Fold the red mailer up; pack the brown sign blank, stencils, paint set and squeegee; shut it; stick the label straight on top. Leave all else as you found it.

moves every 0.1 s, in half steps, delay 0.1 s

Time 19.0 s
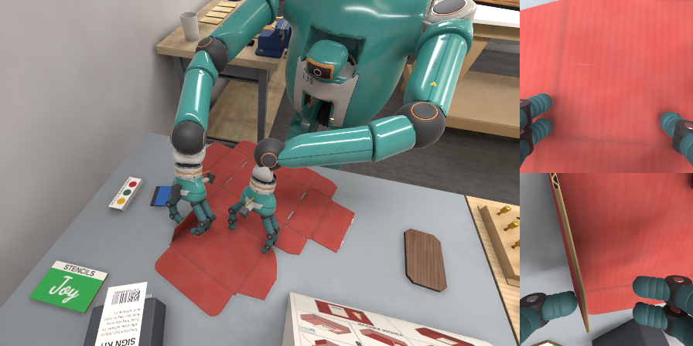C551 R457643322487588455586487450040t500470630i512527630m488527630e469579421 L498646318480590462416504554093t500555645i512446647m488445647e582576343

R474516513501504508500 L505510507502500498500t500502501
Ri500495500m500495500 L511486514501500496500
Rt500503500i500495500m500495500 L512464520
R500500502t500502500i500495500m500495500 L514452522502500498500t500499500m500498500
Rt500503500i500495500m500495500 L529474552498500500500t500498500m500494499
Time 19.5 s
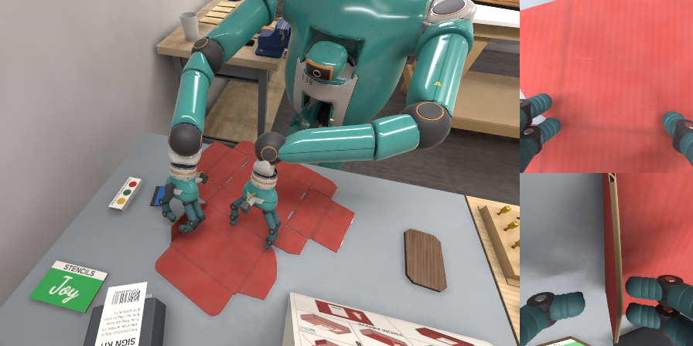C551 R452644324482588456585491448029t500475630i512522630m488522630e468580423 L499642320481591462416505554091t500557646i512446647m488453648e584573341

Rt500503500i500495500m500495500 L542498582494500503500
Rt500504500i500495500m500495500 L548508595492500503500m500495499
Rt500504500i500495500m500495500 L549506597490500504500
Rt500504500i500495500m500495500 L549508599491498506500
Rt500504500i500495500m500495500 L549508599491498506500
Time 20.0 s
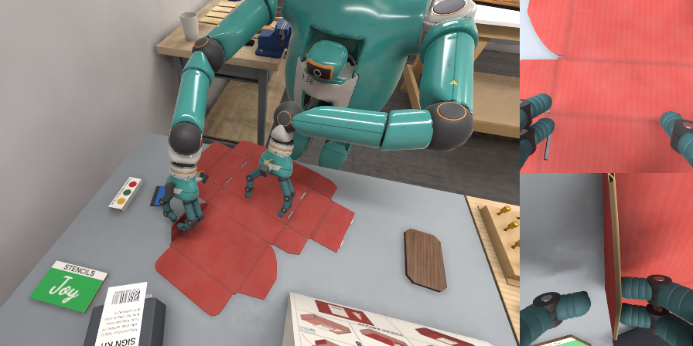C551 R452644324482588456585491448016t500481630i512514630m488514630e468580423 L511637344478587456416506554093t500556646i512446647m488446647e591573339

Rt500505500i500495500m500495500 L549508597490500504500
Rt500505499i500495500m500495500 L545508590492500503500e478518514
Rt500505499i500495500m500495500 L528520556496500501500e476504512
Rt500505500i500495500m500495500 L509532519e485504509
Rt500504500 L500538502
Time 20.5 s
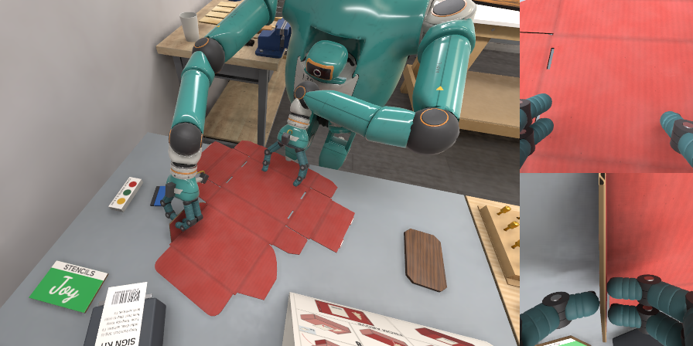C551 R453644324482588456585491448004t500486629i512508631m488508631e468580423 L522639365474582450415506553093t500556646i512446647m488446647e588576341

Rt500500499i500499500m500500499 L502536500
Rt500504497i500496497m500497498 L502522500
Rt500509493i500492494m500493495 L500510500500500500500
Rt500513492i500489493m500490494
Lt500500499
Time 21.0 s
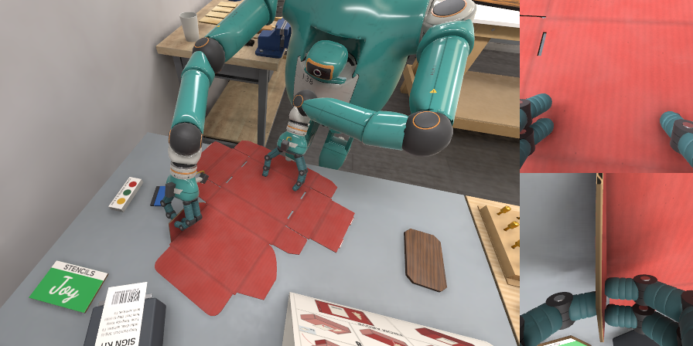C551 R453645324482588456585491448000t500489629i512506630m488504630e468580423 L522645365475583450415506553093t500556646i512446647m488446647e588579342

Ri500489494m500490495
hold
L500506500
Ri500489493m500490494 L500512500t500499500
L502516500
L502520500
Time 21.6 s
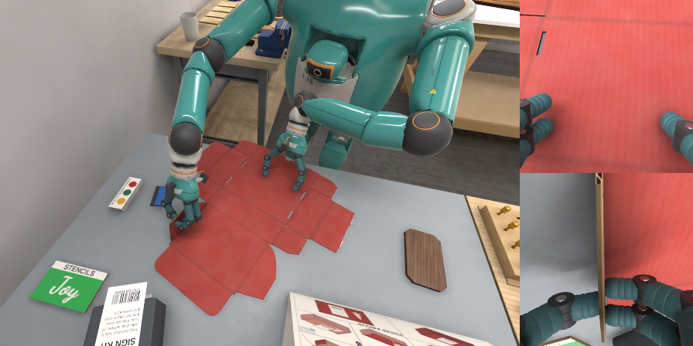C551 R453644324482588456585491448000t500490628i512505630m488504630e468580423 L521646365474582450415505553093t500555645i512446647m488446647e588580342

L504524499
Lm500501500
Lt500501501
L504524499
Lm500502501
hold
Lm500503501
